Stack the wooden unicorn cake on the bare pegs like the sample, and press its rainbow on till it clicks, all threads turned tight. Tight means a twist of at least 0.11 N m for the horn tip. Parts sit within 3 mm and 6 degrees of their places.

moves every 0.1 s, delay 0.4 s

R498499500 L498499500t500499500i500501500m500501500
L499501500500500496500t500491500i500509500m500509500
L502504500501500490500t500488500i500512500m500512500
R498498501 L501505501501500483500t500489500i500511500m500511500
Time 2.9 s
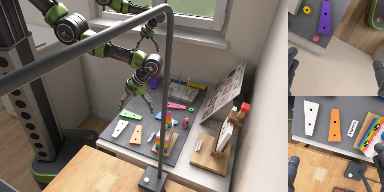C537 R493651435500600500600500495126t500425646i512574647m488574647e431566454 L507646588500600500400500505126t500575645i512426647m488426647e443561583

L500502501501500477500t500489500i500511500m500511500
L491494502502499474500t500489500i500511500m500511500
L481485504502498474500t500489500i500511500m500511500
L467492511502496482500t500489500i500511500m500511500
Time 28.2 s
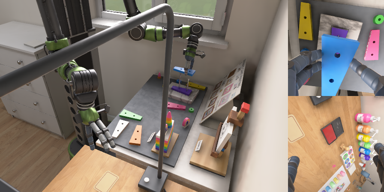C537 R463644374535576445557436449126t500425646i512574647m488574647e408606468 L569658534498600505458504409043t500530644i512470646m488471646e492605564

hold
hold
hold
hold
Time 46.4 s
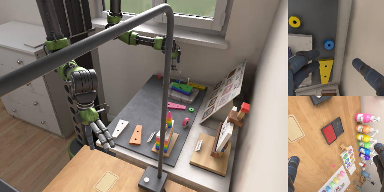C537 R462644374535576445557436449126t500425646i512574647m488574647e408606468 L559668574522594526541467585057t500538645i512464646m488464647e459607572

L541530477483496509500
L531524483487496507500
L521519488491497505500
L510512494495499503500
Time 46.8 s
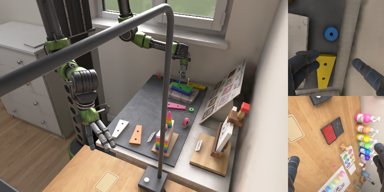C537 R463644374535576445558436449126t500425646i512574647m488574647e408606468 L574683569511598516540480590057t500538645i512464646m488464647e481607566

hold
hold
hold
hold
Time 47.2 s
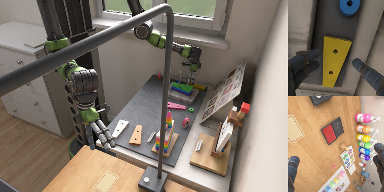C537 R463644374535576445558436449126t500425646i512574647m488574647e408606468 L587693562501600500537500593057t500538645i512464646m488464647e502602562

hold
hold
L499499500
hold
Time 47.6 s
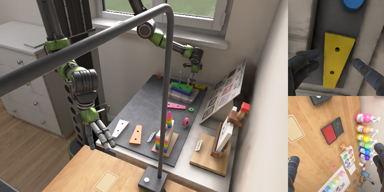C537 R463644374535576445557436449126t500425646i512574647m488574647e408606468 L588694561499600498537502593057t500538645i512464646m488464647e505601561

hold
L499504500t500497500i500502500m500502500
L499508500t500491499i500506500m500506499
L499512500t500496500i500503500m500503500
L499513500t500501500i500500501m500499500
L500511501i500498500m500498500
L499508501m500498500
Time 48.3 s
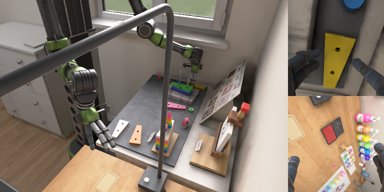C537 R463644374535576445557436449126t500425646i512574647m488574647e408606468 L588695561500600498537502593056t500537645i512464646m488464647e505601561

Li500499500
hold
hold
Lt500496500i500503500m500504500
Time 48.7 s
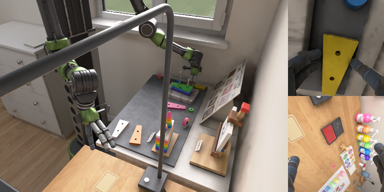C537 R463644374535576445558436449126t500425646i512574647m488574647e408606468 L588700561499600498537502593052t500535645i512466647m488466646e508600561

Lt500495500i500504500m500505500
Li500504500
Lt500497500i500502500m500501500
Lt500494499i500503500m500502500
hold
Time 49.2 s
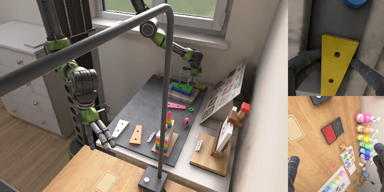C537 R463644375535576445558436449126t500425646i512574647m488574647e408606468 L588701561499600498537503593052t500535645i512467646m488466646e509599561

hold
L499498499
L499494499
L499480499500498500500t500493499i500505499m500504499
L500464498500495500500t500493499i500506499m500506499
L501446493500484500500t500492499i500507499m500507499
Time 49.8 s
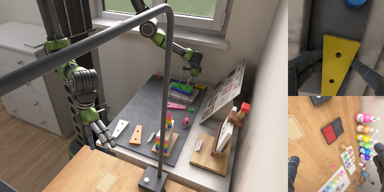C537 R463644375535576445558436449126t500425646i512574647m488574647e408606468 L588701561500600498537502593047t500534645i512470647m488470646e509599561

L502435485499472499500t500492498i500508498
L503438476496459494500t500490498i500509498m500508498
L504448470493451488500
L503461469489447483500t500489498i500510498m500509498
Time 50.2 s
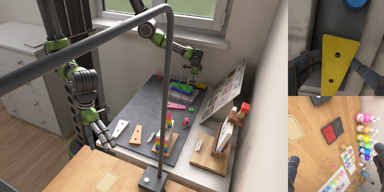C537 R463644374535576445558436449126t500425646i512574647m488574647e408606468 L588695560500600498535502594045t500532645i512470647m488469647e506601561

L501470470485447481500t500488498i500511498m500509498
L496475473480447482500t500487497m500510498
L492478476477448484500t500486497i500512498m500511498
L487480480474448488500t500485496i500513497
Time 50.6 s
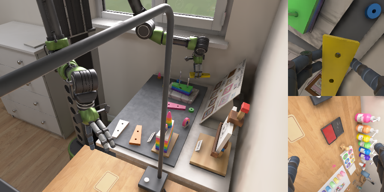C537 R463644374535576445557436449126t500425646i512574647m488574647e408606468 L589673553509600495491506599044t500532645i512470647m488470646e504601560

L483482483473449492500m500512497
L479484487472448498500t500484496i500514497
L477486491473448505500t500483495i500515496m500513496
L476489494476448512500m500513497
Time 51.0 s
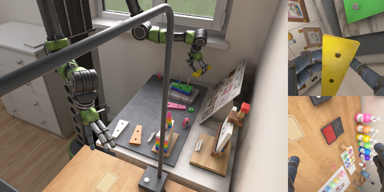C537 R463644374535576445558436449126t500425646i512574647m488574647e408606468 L589663542537592489436534569044t500531645i512470647m488470646e497604561

L477491496479449519500t500483496i500514496
L479492496483449523500
L481492497487449525500
L483493497491452524500
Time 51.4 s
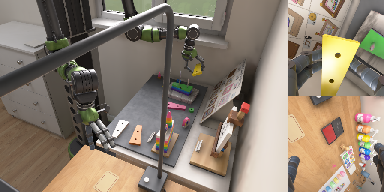C537 R463644374535576445557436449126t500425646i512574647m488574647e408606468 L583657536549586488414550503043t500531645i512471647m488471646e487606564

L484495498494457522500
L486499498499467520500
L489503499501477518500
L493504499502487512500
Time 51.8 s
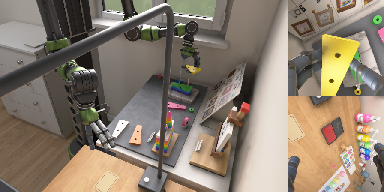C537 R463644374535576445557436449126t500425646i512574647m488574647e408606468 L575655535531595495424522439043t500531645i512471646m488471646e487607565

hold
hold
hold
L499500501501500501500
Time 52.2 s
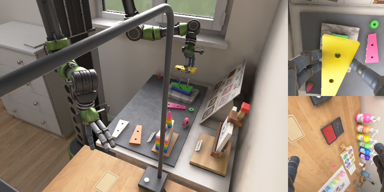C537 R463644374535576445557436449126t500425646i512574647m488574647e408606468 L570654534507600501455504411043t500531645i512471646m488471646e489606565

L499502502502501502500
L500506501
L500509501
L499510501
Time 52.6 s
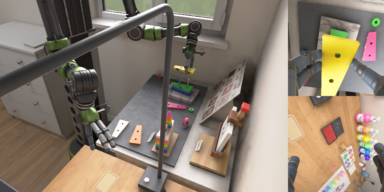C537 R463644374535576445558436449126t500425646i512574647m488574647e408606468 L569655534501600502459503409043t500531645i512471646m488471646e490606565

L499508501
L499507501
L499506500
hold
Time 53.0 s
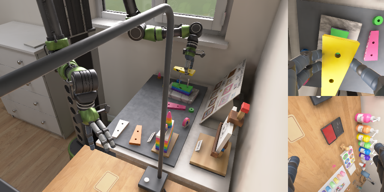C537 R463644374535576445558436449126t500425646i512574647m488574647e408606468 L569658534500600504459503409043t500531645i512471646m488471646e492606564

hold
hold
hold
L499506501
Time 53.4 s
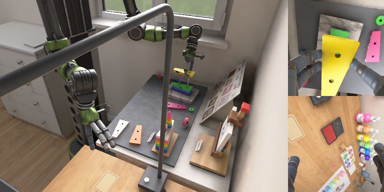C537 R463644374535576445557436449126t500425646i512574647m488574647e408606468 L569660534500600504459503409043t500531645i512471646m488471646e491606564

L499512501
L499516501
L499515500
L499513500
L499510500
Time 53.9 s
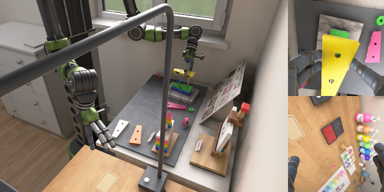C537 R463644374535576445557436449126t500425646i512574647m488574647e408606468 L569662534500600504459503409043t500531645i512471646m488471646e491606564

L499506501
hold
hold
hold
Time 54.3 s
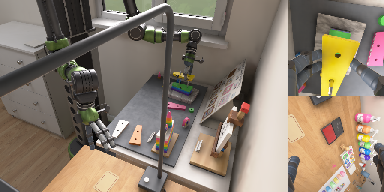C537 R463644374535576445558436449126t500425646i512574647m488574647e408606468 L569667534500600504459503409043t500531645i512471646m488471646e491606564

L499507500
L499516500
L499525500
L500528500
L500527500
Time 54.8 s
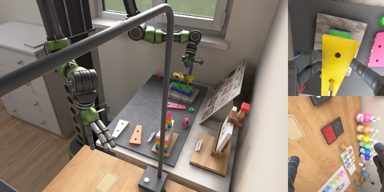C537 R463644374535576445557436449126t500425646i512574647m488574647e408606468 L569669534500600504459503409043t500531645i512471646m488471646e492606564

L499523501
L499516501
L499509501
hold
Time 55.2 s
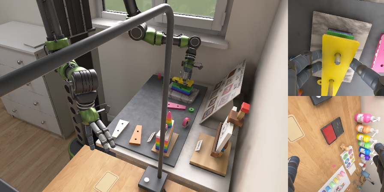C537 R463644374535576445558436449126t500425646i512574647m488574647e408606468 L569678534499600504459503409043t500531645i512471646m488471646e493605564

L499500500
hold
hold
L499500500t500491498i500508498m500507498
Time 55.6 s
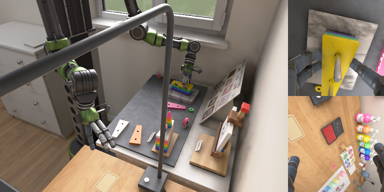C537 R463644374535576445558436449126t500425646i512574647m488574647e408606468 L569684534500600504459503409043t500531645i512471646m488471646e494605564

L499501501t500500501i500501500m500501500
L499500501t500502500i500499500m500499500
Lt500503500i500497500m500497500
L499499500t500503499i500496500m500496500
L499496500500501500500t500508500i500491500m500492500
L499485500500509496500i500491500m500492500
L498474500499521492500
L497467498499535486500i500497500m500496500
L496466494500546483500
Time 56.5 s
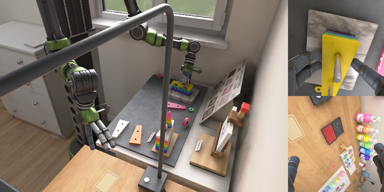C537 R463644374535576445557436449126t500425646i512574647m488574647e408606468 L569684534500600504459503409050t500534645i512468647m488468646e494605564

L493469487502552480500
L492474481504554479500
L491481475506555479500
L491489470508555480500
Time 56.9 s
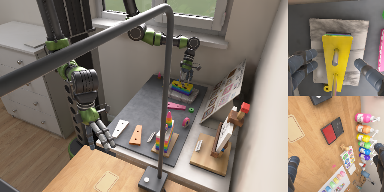C537 R463644374535576445558436449126t500425646i512574647m488574647e408606468 L569676534510600502440507421064t500541645i512460647m488460646e490606564

L490497467511556484500
L490503465514556488500
L489506465516556492500
L487509466518556496500
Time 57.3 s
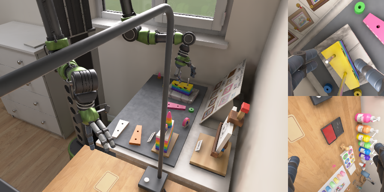C537 R463644374535576445557436449126t500425646i512574647m488574647e408606468 L567667527533594491408530475065t500541645i512459647m488459646e483607564

L484511469519556500500
L482511472520555503500
L479512476521555506500
L477513478520555508500
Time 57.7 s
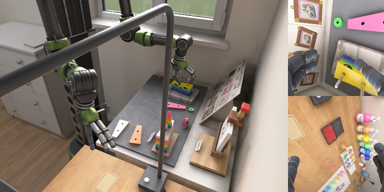C537 R463644374535576445557436449126t500425646i512574647m488574647e408606468 L564667515539590479422544544065t500541645i512459647m488459646e481607562

L474514482519556510500
L472515485517556509500
L470516488512557507500
L468517491508558504500
